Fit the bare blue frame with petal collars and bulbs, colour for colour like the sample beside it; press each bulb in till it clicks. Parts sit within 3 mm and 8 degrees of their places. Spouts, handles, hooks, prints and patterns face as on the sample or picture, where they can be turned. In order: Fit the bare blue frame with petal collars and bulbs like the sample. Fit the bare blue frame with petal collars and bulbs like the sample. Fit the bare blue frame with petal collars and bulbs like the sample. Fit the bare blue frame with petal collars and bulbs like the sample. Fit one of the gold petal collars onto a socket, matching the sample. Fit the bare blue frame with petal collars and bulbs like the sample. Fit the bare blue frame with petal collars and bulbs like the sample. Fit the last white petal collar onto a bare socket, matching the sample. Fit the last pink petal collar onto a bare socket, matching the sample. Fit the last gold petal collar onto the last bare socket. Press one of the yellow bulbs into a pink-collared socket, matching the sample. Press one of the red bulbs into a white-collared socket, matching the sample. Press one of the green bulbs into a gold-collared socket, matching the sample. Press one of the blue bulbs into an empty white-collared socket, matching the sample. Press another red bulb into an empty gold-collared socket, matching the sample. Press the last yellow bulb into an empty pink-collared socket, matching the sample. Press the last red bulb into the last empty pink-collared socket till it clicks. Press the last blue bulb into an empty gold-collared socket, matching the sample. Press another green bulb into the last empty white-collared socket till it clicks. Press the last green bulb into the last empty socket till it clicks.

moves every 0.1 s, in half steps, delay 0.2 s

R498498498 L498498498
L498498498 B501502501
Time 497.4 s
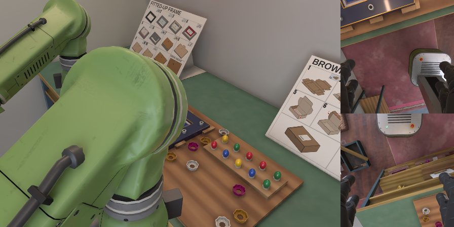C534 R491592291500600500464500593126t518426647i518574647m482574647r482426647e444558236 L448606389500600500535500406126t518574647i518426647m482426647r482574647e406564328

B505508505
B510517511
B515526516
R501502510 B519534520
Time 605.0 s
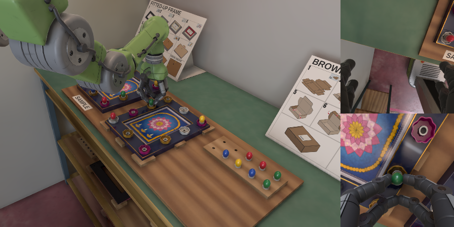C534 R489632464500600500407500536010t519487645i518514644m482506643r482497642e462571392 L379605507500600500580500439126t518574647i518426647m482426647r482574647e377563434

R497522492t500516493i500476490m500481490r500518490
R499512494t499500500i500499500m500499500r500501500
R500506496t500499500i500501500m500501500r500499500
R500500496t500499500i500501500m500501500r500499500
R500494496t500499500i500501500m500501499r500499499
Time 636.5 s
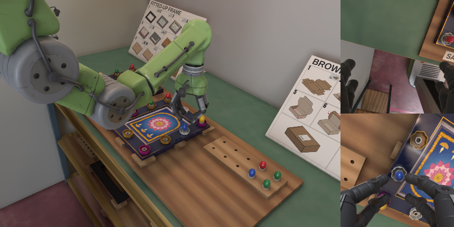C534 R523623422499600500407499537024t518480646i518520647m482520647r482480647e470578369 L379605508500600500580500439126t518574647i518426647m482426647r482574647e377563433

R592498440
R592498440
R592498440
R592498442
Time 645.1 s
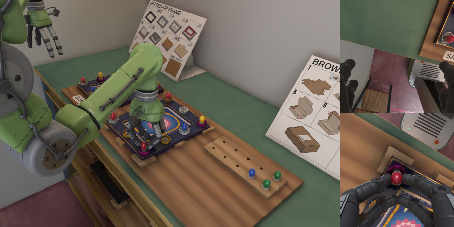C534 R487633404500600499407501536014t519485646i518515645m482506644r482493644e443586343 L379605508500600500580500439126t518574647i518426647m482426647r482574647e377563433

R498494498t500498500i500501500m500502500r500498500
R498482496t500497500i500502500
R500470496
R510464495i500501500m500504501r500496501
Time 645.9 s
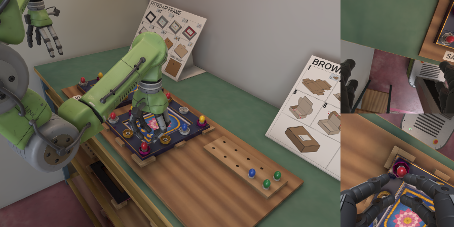C534 R492624402500600500407500536021t519481646i518518646m482515645r482485645e445583345 L379605508500600500580500439126t518574647i518426647m482426647r482574647e377563433

R601496471i500501500
R605498471m500502500
R603498471
R603498471
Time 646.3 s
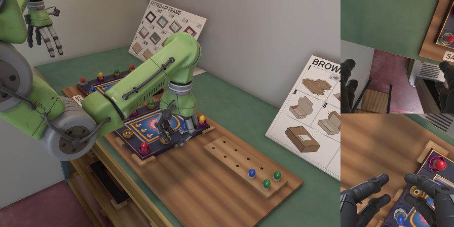C534 R513623397499600500407499536023t519480647i518520646m482519646r482481646e455582352 L379605508500600500580500439126t518574647i518426647m482426647r482574647e377563433

R605498471
R605498471r500499500
R603500471
R601502471
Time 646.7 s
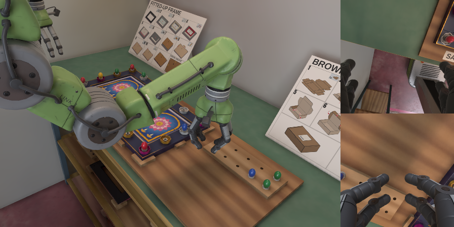C534 R536623391499600500407499536023t519480647i518520646m482520646r482480646e470578357 L379605508500600500580500439126t518574647i518426647m482426647r482574647e377563433

R598504473
R584510477
R566516481
R541520490
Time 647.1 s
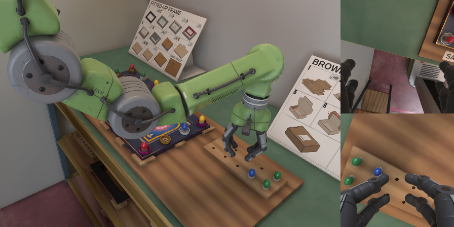C534 R556624385499600500407499536024t519480647i518520646m482520646r482480646e485573359 L379605508500600500580500439126t518574647i518426647m482426647r482574647e377563433

R520518496
R504512500
R500502500
hold
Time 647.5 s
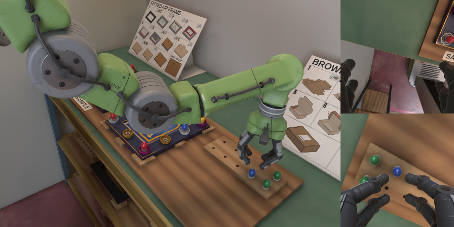C534 R563628384500600500407500536024t519480647i518520646m482520646r482480646e490571359 L379605508500600500580500439126t518574647i518426647m482426647r482574647e377563433

hold
R498514498
R498526498
R498530498
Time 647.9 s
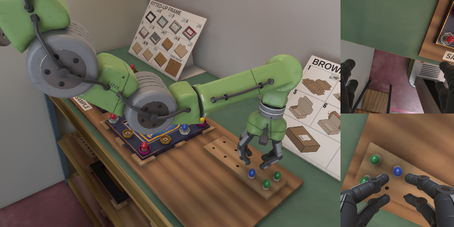C534 R563629384500600500407500536024t519480647i518520646m482520646r482480646e489572359 L379605508500600500580500439126t518574647i518426647m482426647r482574647e377563433

R498526498
R498518498
R498508498
R498502500
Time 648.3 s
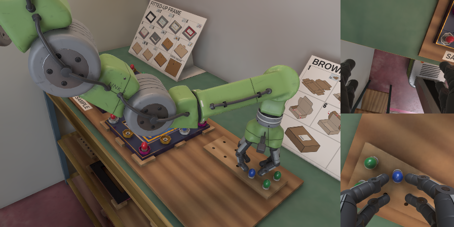C534 R562635384500600500407500536024t519480647i518520646m482520646r482480646e489573359 L379605508500600500580500439126t518574647i518426647m482426647r482574647e377563433

hold
hold
R500498498t500503500i500498500m500498500r500502500
Rt500505500i500496500m500496500r500504500
Ri500496500
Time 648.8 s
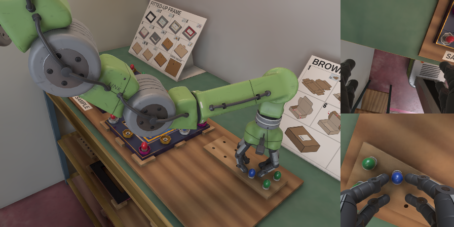C534 R562636384500600500407500536023t519481647i518520646m482520646r482480646e489573359 L379605508500600500580500439126t518574647i518426647m482426647r482574647e377563433

Rt500504500i500496500m500496500r500504500
Ri500496500m500496500r500504500
Ri500498499m500499500r500501500
Rt500505498i500493497m500495498r500505498
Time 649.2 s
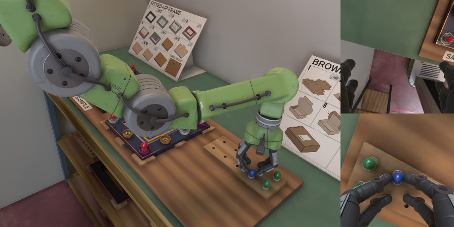C534 R562636384500600500407500536015t519485647i518516647m482515646r482484646e489573359 L379605508500600500580500439126t518574647i518426647m482426647r482574647e377563433

Rt500509496i500488495m500491496r500509496
Ri500487495m500490496r500510496
R498494498t500510496i500487495m500492497r500508497
R498490498
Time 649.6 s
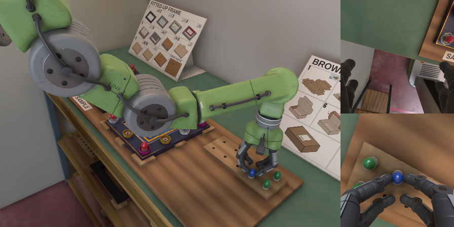C534 R562636384500600500407500536013t519486646i518515646m482508643r482492643e489573359 L379605508500600500580500439126t518574647i518426647m482426647r482574647e377563433

R498478500
R494464501
R479446506
R459438514
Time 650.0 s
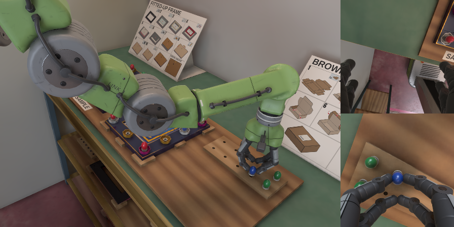C534 R562631384500600500407500536013t519487646i518515646m482506643r482493643e489573359 L379605508500600500580500439126t518574647i518426647m482426647r482574647e377563433

R433448527
R412466538
R398484543
R396496543
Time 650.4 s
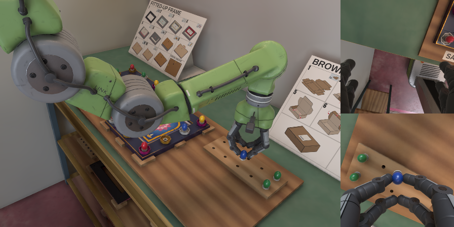C534 R550621389501600500407501536013t519487646i518515646m482506643r482493643e480575359 L379605508500600500580500439126t518574647i518426647m482426647r482574647e377563433

R396500543
R396502541
R396502541
R396502541
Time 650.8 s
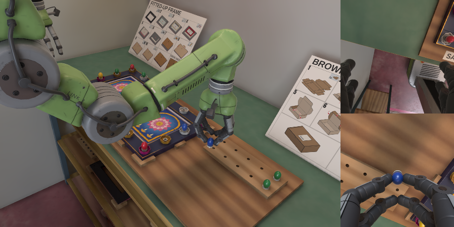C534 R528620399501600500407501536013t519487646i518515646m482506643r482493643e465579358 L379605508500600500580500439126t518574647i518426647m482426647r482574647e377563433

R396502543
R396500543
R396500543
R396502541
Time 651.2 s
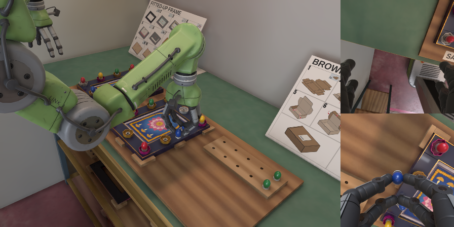C534 R506620408501600500407501536013t519487646i518515646m482506643r482493643e455581355 L379605508500600500580500439126t518574647i518426647m482426647r482574647e377563433

R398502541
R400502539
R411504534
R429506528
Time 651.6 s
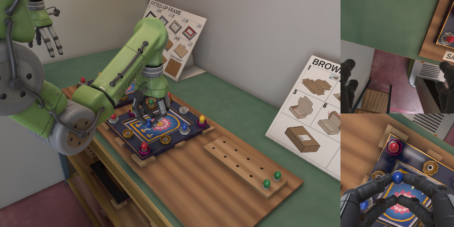C534 R485620417501600499407501536013t519487646i518515646m482506643r482493643e449582353 L379605508500600500580500439126t518574647i518426647m482426647r482574647e377563433

R450508519
R469510511
R486506503
R496502498
